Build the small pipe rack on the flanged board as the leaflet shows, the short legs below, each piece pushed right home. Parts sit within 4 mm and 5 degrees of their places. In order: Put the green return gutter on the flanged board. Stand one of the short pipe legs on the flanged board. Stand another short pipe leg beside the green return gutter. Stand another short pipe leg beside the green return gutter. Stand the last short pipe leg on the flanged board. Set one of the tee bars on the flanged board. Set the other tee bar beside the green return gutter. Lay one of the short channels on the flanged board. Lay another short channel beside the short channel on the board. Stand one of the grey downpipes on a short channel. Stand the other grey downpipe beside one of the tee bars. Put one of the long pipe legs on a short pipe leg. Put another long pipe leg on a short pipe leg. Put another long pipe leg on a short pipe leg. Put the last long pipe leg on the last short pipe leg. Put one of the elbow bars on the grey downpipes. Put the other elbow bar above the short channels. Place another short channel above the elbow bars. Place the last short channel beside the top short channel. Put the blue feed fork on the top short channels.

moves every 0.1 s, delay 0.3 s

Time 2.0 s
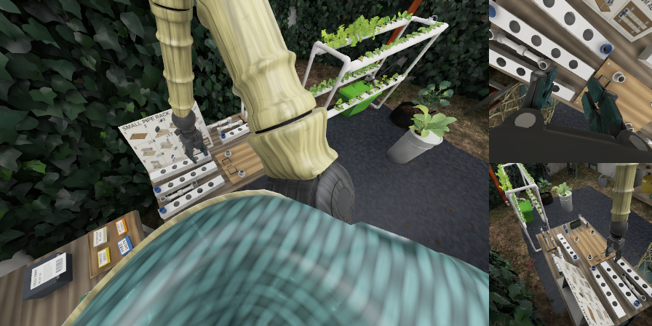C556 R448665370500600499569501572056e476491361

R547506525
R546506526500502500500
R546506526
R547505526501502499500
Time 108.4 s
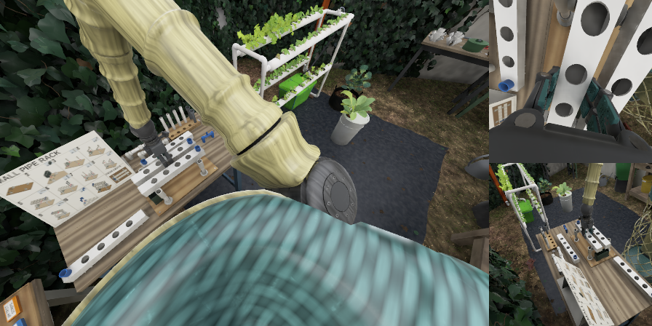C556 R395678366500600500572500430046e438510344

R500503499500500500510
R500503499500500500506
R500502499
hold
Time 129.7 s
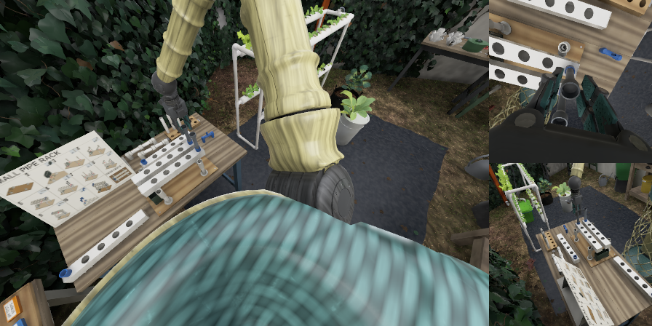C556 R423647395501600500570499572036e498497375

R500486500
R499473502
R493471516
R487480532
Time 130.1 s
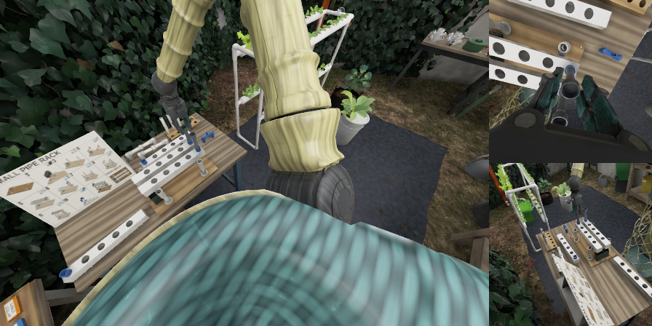C556 R423645394501600500570499572036e499496374

R481494544e501521516
R479507548500500500497
R480513549
R480513548
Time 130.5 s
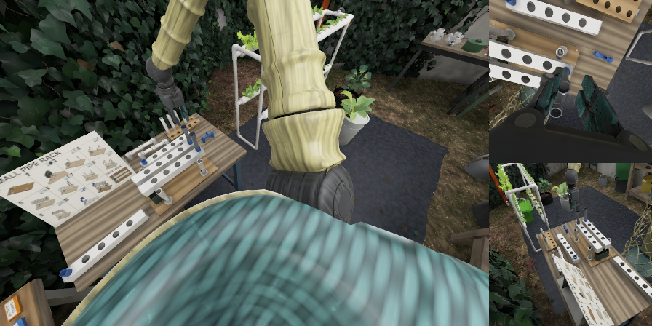C556 R418635405501600500570499572035e502498378

R480514546
R480516546e483537516
R480519547e482540515
R481520548
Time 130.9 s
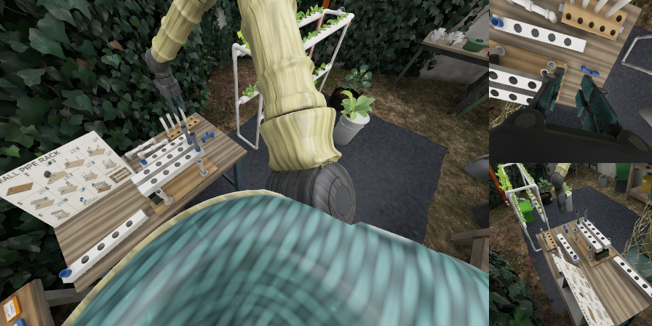C556 R410640426501600499570500572033e494512385

R481519547501500501500
R480519545
R480521545
R480524544
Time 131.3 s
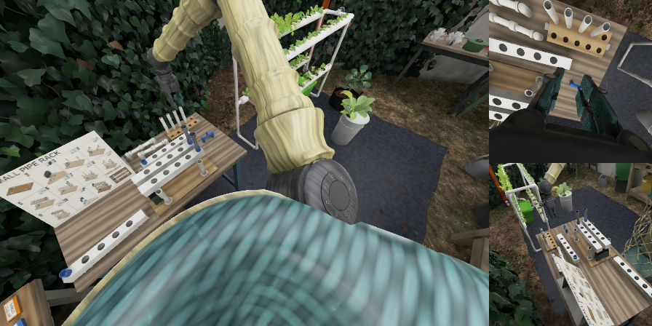C556 R401649446501600499570500572033e485531390

R483526538
R487526529
R492521516
R496515505
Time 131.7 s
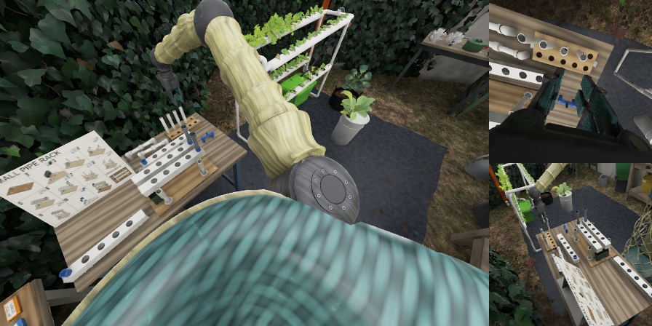C556 R393658466501600499570500572033e472554391

R498509500
R499505499
hold
hold
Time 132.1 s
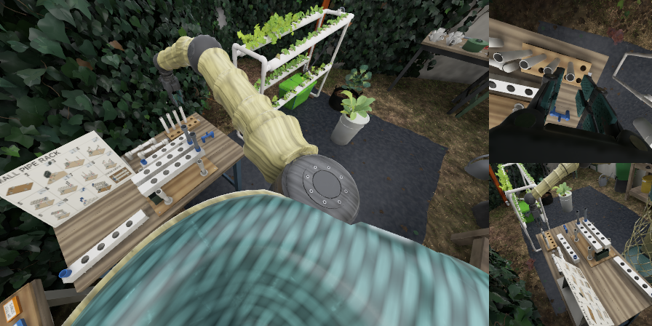C556 R391667473500600499570500572033e467566390

hold
hold
hold
R500508500
R500517500
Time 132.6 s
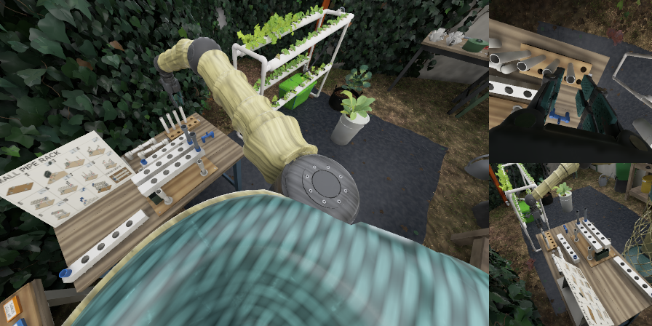C556 R390667473500600500570500572033e466566390

R500522499
R500521500
R500519500
R500515499
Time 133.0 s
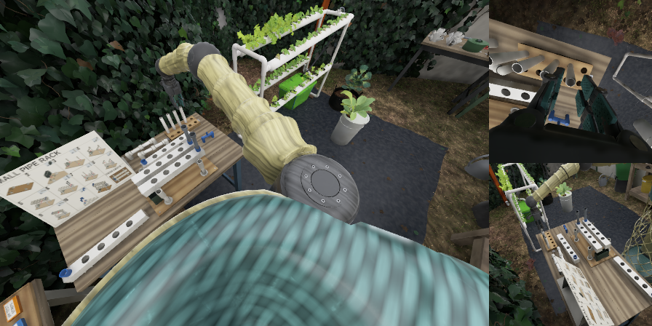C556 R391675473500600500570500572033e465571389

R500508499
hold
hold
R500499499500500500468
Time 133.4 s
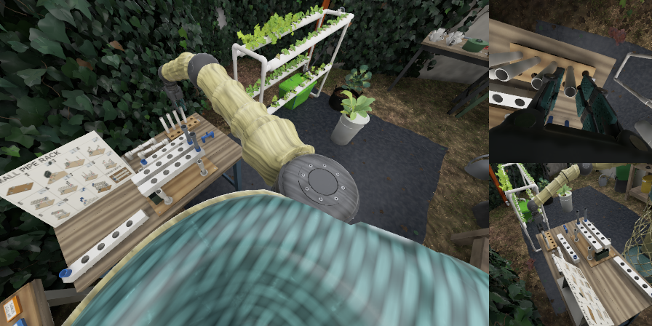C556 R391680473500600500570500572033e464577389

R500499499
hold
hold
hold
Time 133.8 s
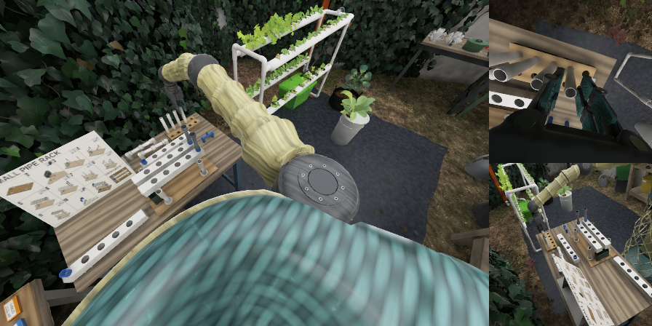C556 R391680473500600500570500572016e464577389

hold
R500487499
R500474498e509477504
R503465488
R506466475
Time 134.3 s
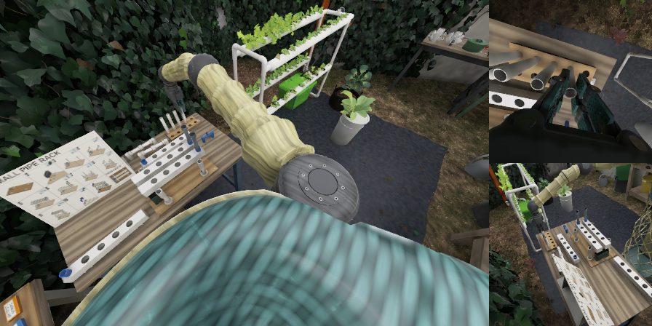C556 R391680473500600500570500572015e464575389

R507467464
R509472457
R510475454
R511477453e522453495
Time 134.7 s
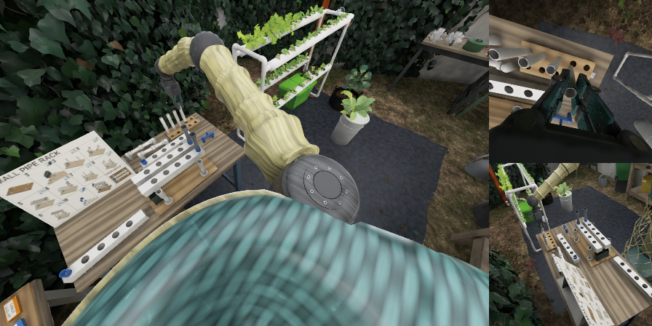C556 R392666466500600501570500572015e473553391

R510478452e521458494
R510479452e517460491
R510479452
R510480451
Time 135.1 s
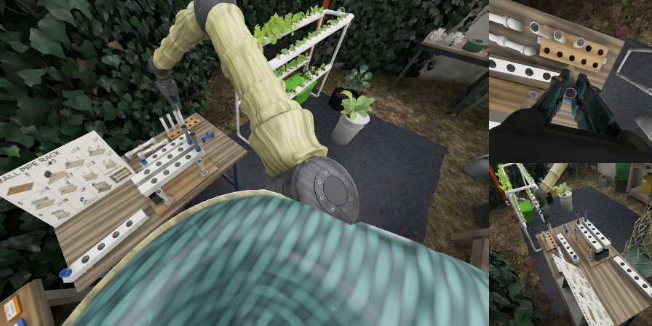C556 R397656446500600501570500572015e483530389

R510479451
R510479451
R510481452e511469485
R509483452
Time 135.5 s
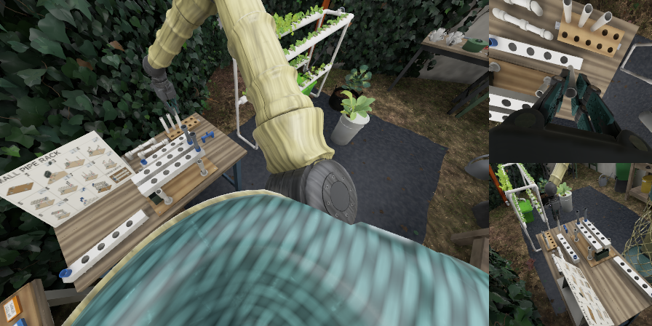C556 R401647425500600501570500572015e488513383

R509487457
R507493464
R504502478
R501508491499499500500
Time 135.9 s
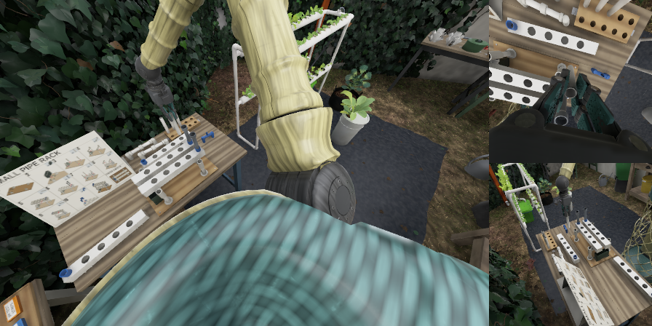C556 R406639405500600501570500572015e491500375

R500508499
R500505500
hold
hold
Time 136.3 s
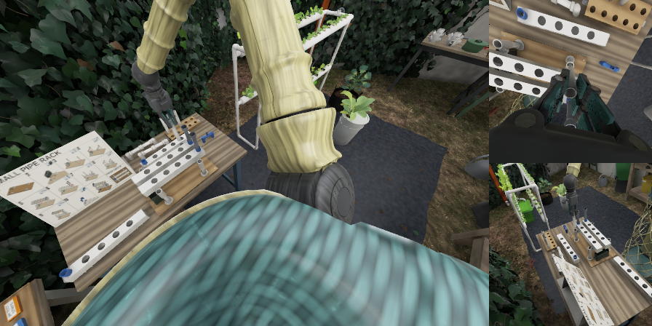C556 R408640397500600500569500572015e491498374

hold
hold
hold
R500500500
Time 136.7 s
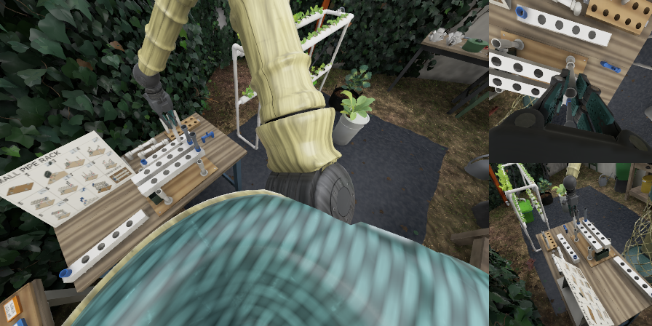C556 R408641397500600500569500572015e490498374

R500505499
R499515500
R499520501e491511504
R500520501e492511504
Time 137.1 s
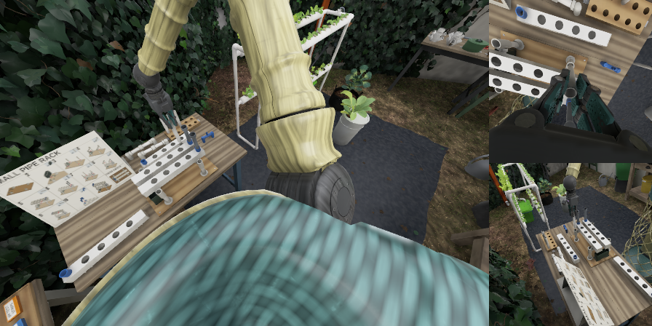C556 R407641397500600500569500572015e490499374

R500518500e492510504
R500518499e491510504
R500515499e492508502
R500507499e496504501
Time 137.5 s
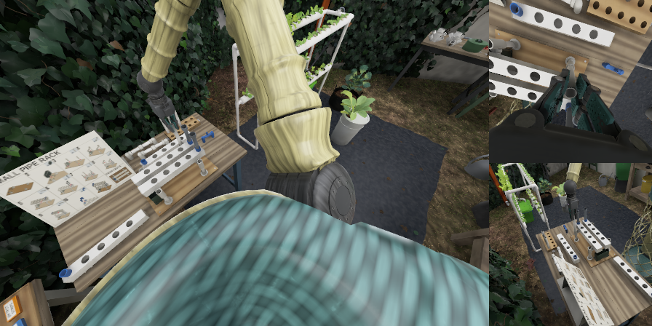C556 R408649397500600499569500572015e486503376

Re499502501
hold
hold
R500504500500500500513
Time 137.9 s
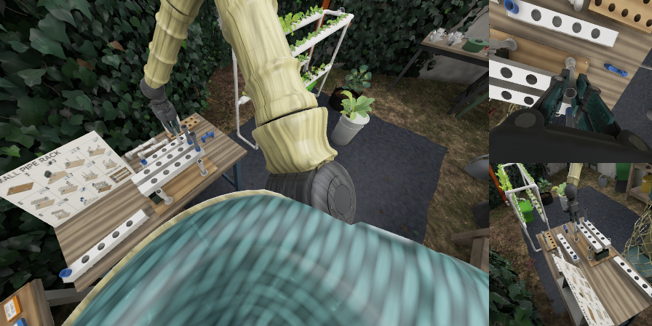C556 R407654397500600500569500572015e484505377

hold
hold
hold
hold
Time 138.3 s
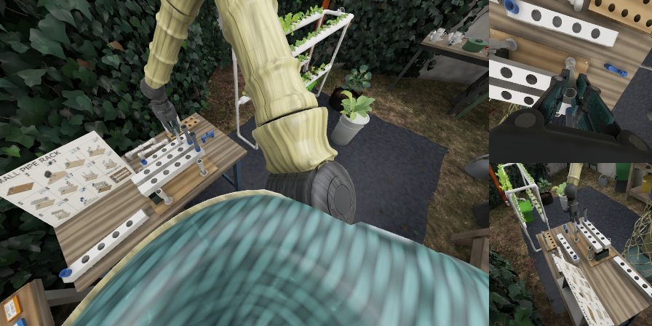C556 R407654397500600500569500572022e484506377

hold
hold
hold
hold
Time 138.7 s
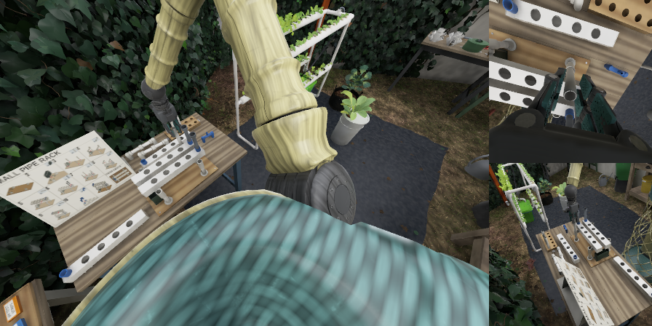C556 R407654397500600500569500572028e484506377

R500486499
R499473500
R494466507e514489497
R487468516e510497501
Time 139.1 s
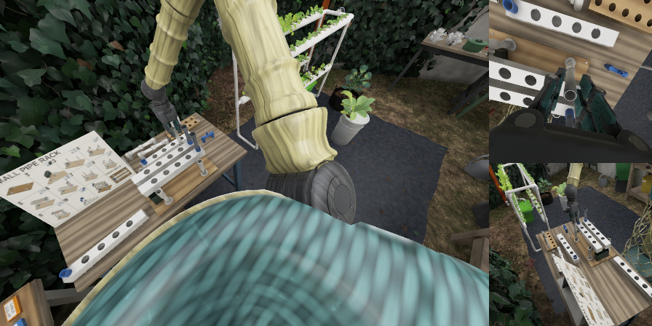C556 R408654397500600500569500572028e485504376

R477483527e496510506
R470502536500500499505e483525511
R467514538e477534513
R468517537
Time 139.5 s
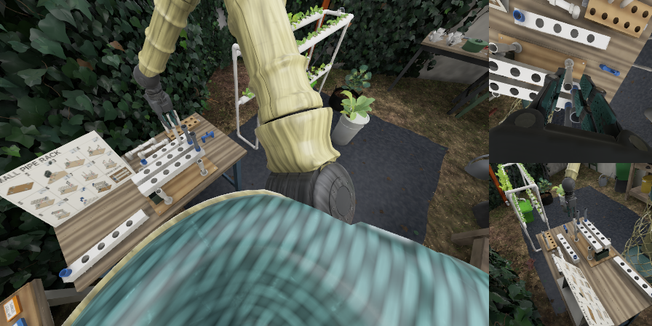C556 R403640402499600500569500572028e487503377

R469518536
R469519536
R469520536
R468521536e474547506
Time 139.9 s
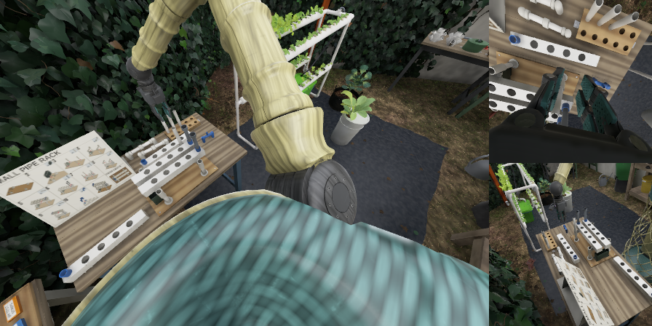C556 R390646418501600499569500572033e477519381

R469522536501500501500
R471523535
R475523529
R480522522
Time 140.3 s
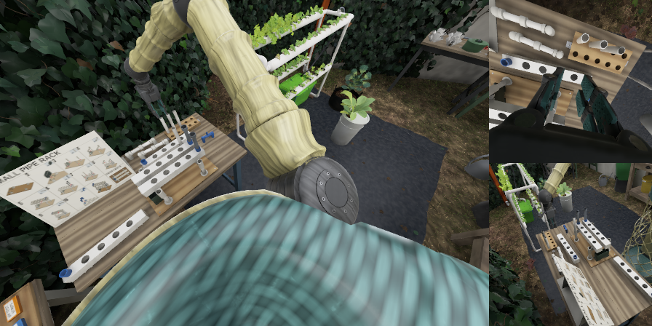C556 R376654435501600499569500572033e465539384

R488518512
R496514504
R499508501
R500504499
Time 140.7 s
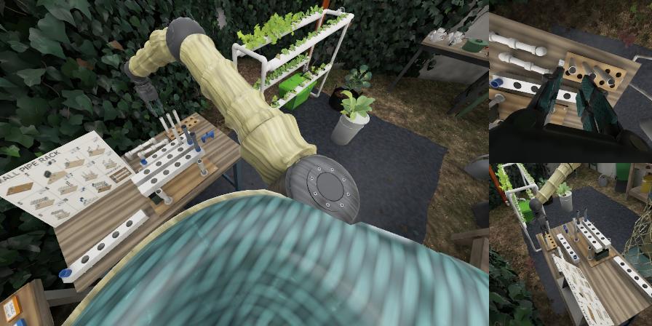C556 R366664446500600499569501572033e455558382

hold
hold
hold
R500509500
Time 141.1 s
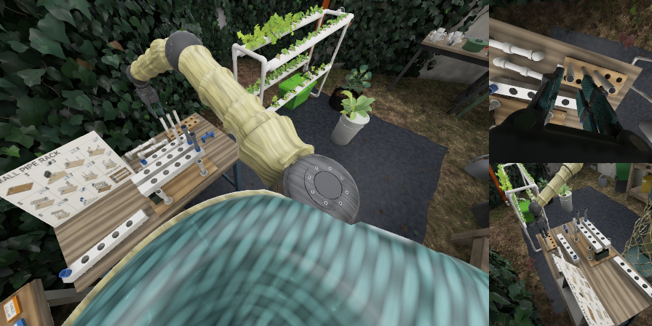C556 R366667447500600500569500572033e454559382

R499518500
R499524500
R499523500
R500520499
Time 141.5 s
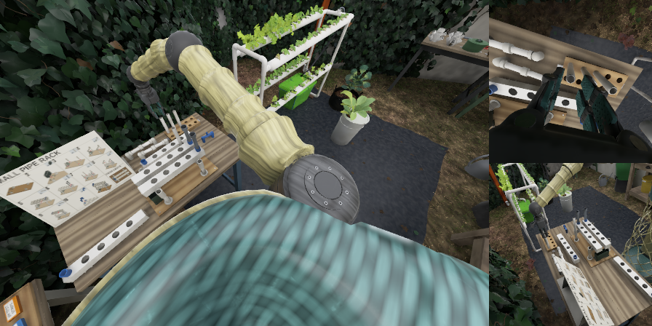C556 R366670447500600500569500572033e453563382

R500515498
R500509499
hold
hold
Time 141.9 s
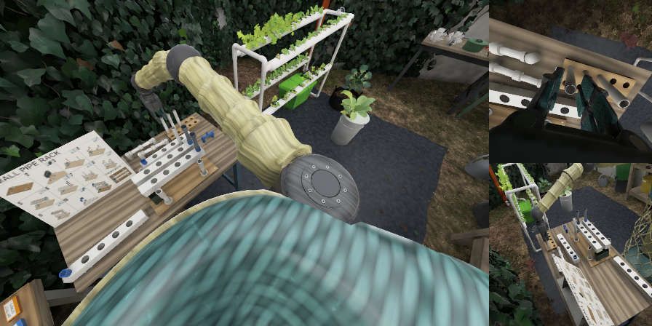C556 R366679447500600500569500572033e451569381

R500499499500500500467
hold
hold
hold
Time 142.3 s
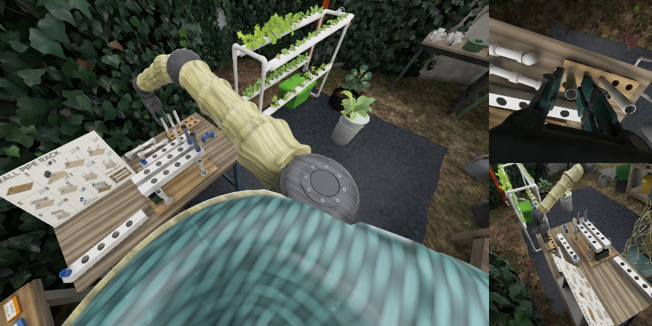C556 R366681447500600500569500572033e451570381

hold
hold
R501487500
R501474498
R500465487e510464503
